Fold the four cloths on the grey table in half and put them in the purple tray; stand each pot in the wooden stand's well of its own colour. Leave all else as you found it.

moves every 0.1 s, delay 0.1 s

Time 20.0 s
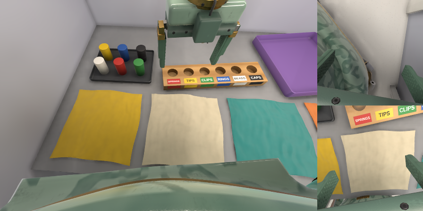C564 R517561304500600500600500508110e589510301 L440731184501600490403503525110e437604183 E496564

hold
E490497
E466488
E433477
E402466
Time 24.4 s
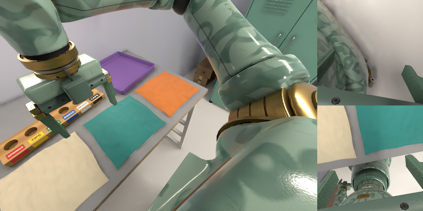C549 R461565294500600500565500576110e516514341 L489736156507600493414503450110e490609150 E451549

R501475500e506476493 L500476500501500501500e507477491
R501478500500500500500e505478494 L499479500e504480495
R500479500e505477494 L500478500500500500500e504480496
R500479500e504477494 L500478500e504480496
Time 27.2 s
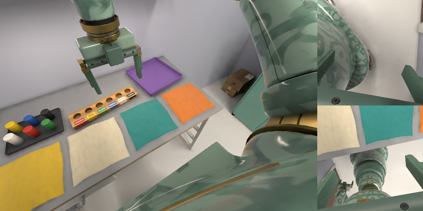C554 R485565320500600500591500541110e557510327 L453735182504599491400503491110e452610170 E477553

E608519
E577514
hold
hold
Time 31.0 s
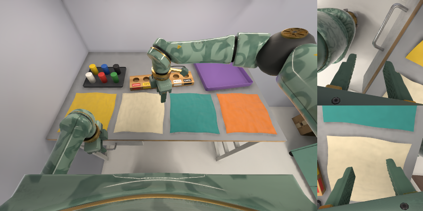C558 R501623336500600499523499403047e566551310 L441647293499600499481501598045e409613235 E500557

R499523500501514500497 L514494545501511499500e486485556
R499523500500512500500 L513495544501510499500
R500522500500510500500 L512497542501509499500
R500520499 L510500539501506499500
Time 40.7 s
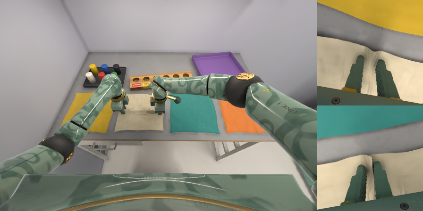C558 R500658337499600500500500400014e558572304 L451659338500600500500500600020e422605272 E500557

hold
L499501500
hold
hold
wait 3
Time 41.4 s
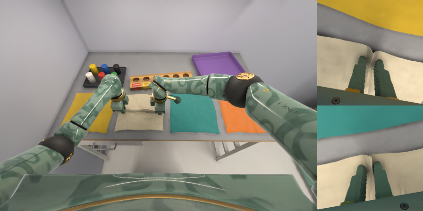C558 R500658337499600500500500400014e558572304 L451659338500600500500500600014e422605272 E500557

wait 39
R501503501500500500495 L500500500500500500495
hold
L500501500500500500497
hold
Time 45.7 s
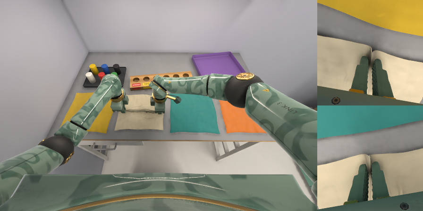C558 R500658337499600500500500400008e557572304 L451659338500600500500500600003e422605272 E500557

L500501500499500500506
hold
hold
hold
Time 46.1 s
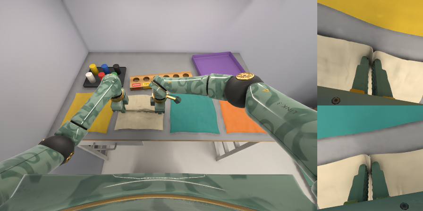C558 R500658337499600500500500400008e557572304 L451659338500600499499501600007e422605273 E500557

R501503500500500500495 L500500501500501500495
hold
hold
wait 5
R500496500501502500500 L500494500501501500500
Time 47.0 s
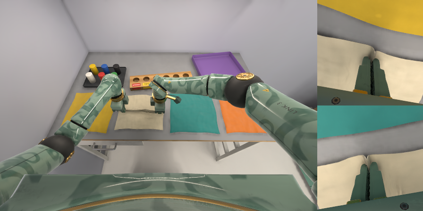C558 R500658337499600500500500400002e557572304 L451659338500600499500501600002e422605273 E500557

R499488500502504500500 L500486499502503500500
R499480500503503500500 L500480499503503500500
R499476499504501500500 L500476499504501500500
R500473499505500500500 L500473499506500500500e496501495
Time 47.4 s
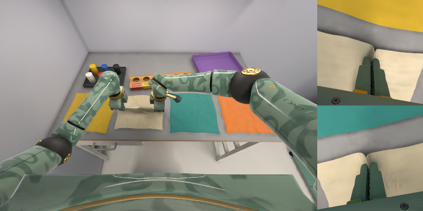C558 R500650337499600504496504400002e561567306 L451651338500600504503496600002e420605271 E500557

R500472500506500499500 L500473499507500500500e496502494
R500472500509500499500 L500473499509500500500
R500473500511500500500e512487503 L500473500511500500500
R500473500512500500500e510486503 L500474500512500500500
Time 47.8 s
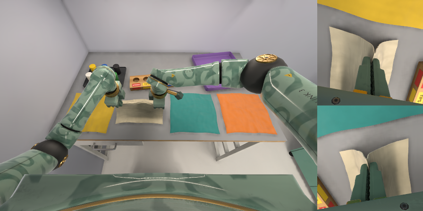C558 R500638336500598517496517402002e566560308 L451639338500598518503482598002e417606268 E500557

R500474500513500499500 L501475499513500499500
R500476500514500499500 L500475500513500499500
R499476501514500500500 L499476501513500500500
R499477505513500500500e497479503 L500478504513500500500
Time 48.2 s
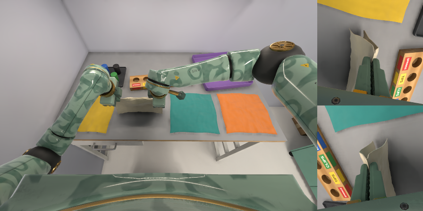C558 R500627337500593537497537407002e568552309 L451628338501593537503463593002e413606264 E500557

R500479508512501499500e493475503 L501480507513500499500
R500482508511500499500e493478502 L500482509512500499500
R500485508510500499500e493482502 L500485508510500500500
R500489506508500500500e494486501 L500489506507500500500
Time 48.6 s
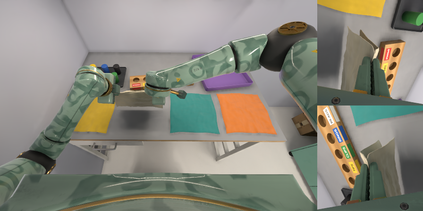C558 R500619340502585552497552415002e565543311 L451620342502585553503447585002e410606263 E500557

R500493505505500500500e495489500 L500493505505500500500
R500496503 L500496502503500500500
hold
hold
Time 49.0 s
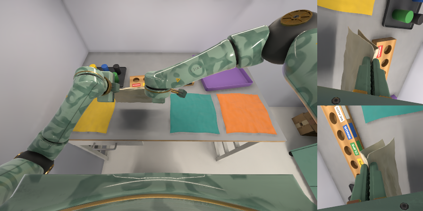C558 R500618342502583556497556417002e564540311 L451619343502582557503443582002e409606262 E500557

hold
R500499499 L500499500
hold
hold
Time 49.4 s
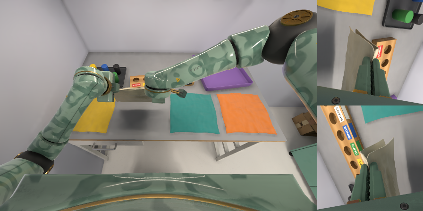C558 R500618342502583556497556417002e564540311 L451618343502582556503443582002e409606262 E500557

hold
hold
hold
hold
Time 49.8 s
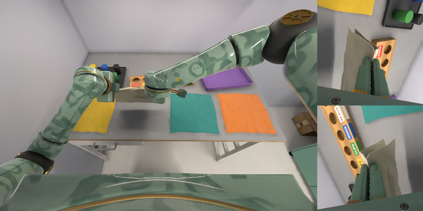C558 R500618342502583556497556417002e564540311 L451618343502583556503444582002e409606262 E500557

hold
hold
hold
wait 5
B500499500
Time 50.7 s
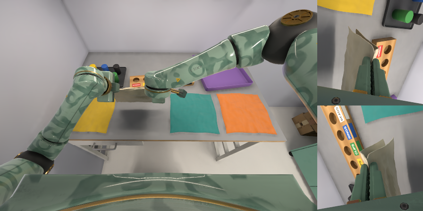C558 R500618342502583556497556417002e564540311 L451618343502583556503444582002e409606262 E500557

B502494500
R501500500501500500500 B505485500
R502500500 B509475500
B512465500
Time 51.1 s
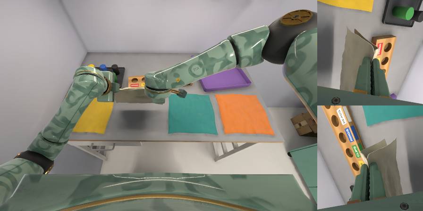C558 R501618342502582557497557418002e565540311 L451618343502582557503443582002e410606263 E500557

B515457500
B517451500
B519445499
B521440499
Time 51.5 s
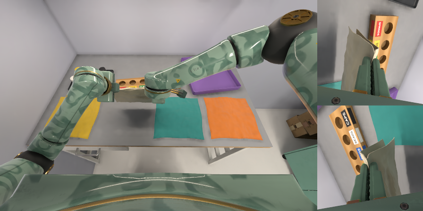C558 R500618342502582557497557418002e565540311 L451619343502582557503443582002e410606263 E500557

B522438500
B522438500
B521438500
B521441500
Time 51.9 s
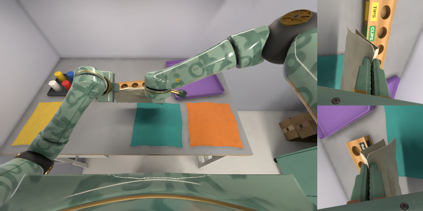C558 R500618341502582557497557418002e564540310 L451619343502583556503444583002e409606262 E500557

B519445500
B517450499
B515457500
B512466500
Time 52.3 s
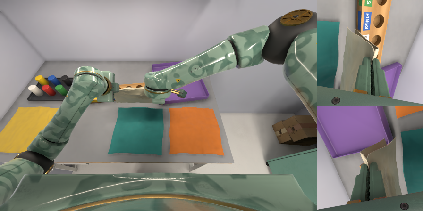C558 R500618341501582557496557418002e563540310 L451618343501583556503444583002e409606262 E500557

B509475500
B505485500
hold
hold
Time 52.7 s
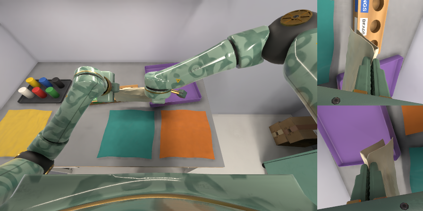C558 R500618341501583556496556418002e563540310 L451618343501583556503444583002e409606262 E500557

hold
hold
hold
hold
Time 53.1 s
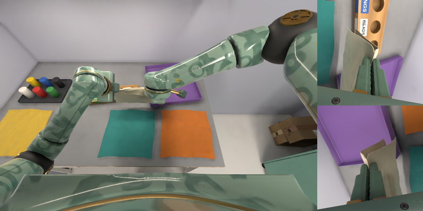C558 R500618342502582557497557418002e564540310 L451618343502583556503444582002e409606262 E500557

hold
hold
hold
hold
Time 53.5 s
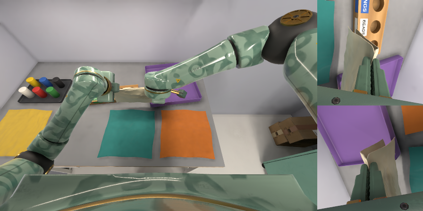C558 R500618342502582557497557418002e564540311 L451618343502583556503444582002e409606262 E500557

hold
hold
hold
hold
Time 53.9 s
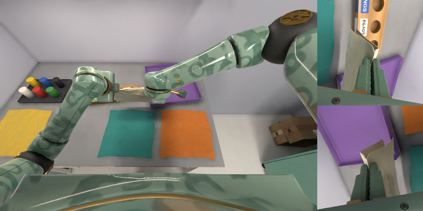C558 R500618342502582557497557418002e564540311 L451618343502583556503444582002e409606262 E500557

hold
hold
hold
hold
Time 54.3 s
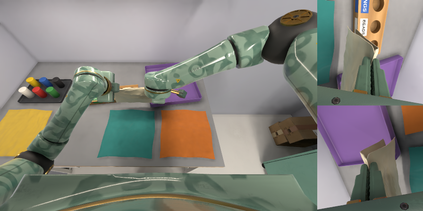C558 R500618342502582557497557418002e564540311 L451618343502583556503444582002e409606262 E500557

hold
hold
R505500503501499500500 L505499501501499500500
R512500506 L511499503
R519499510501498500500 L518499506501498500500
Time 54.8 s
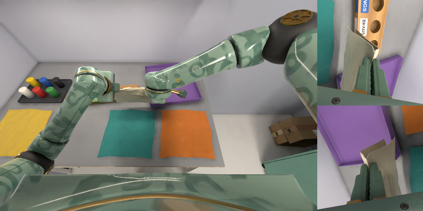C558 R502618342501582557497557418002e567540310 L453618344501582557502443582002e412606263 E500557

R523499514501496500500 L523500509502497500500
R527500519502496500500 L527500513502496500500
R531500523503496500500 L531499516503495500500
R533500526503495500500 L532500519503495500500
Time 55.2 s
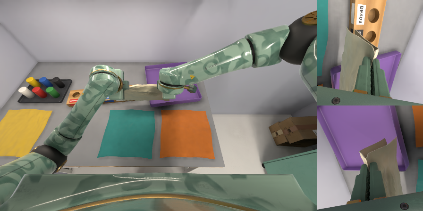C558 R512618350498581559501559419002e578540309 L463619349498581559498441581002e423607270 E500557

R532500528503495500500 L532500521503496500500
R529500530503496500500 L530499523503496500500
R527500530503496500500 L527499524503496500500
R526500531503497500500 L525499525503497500500
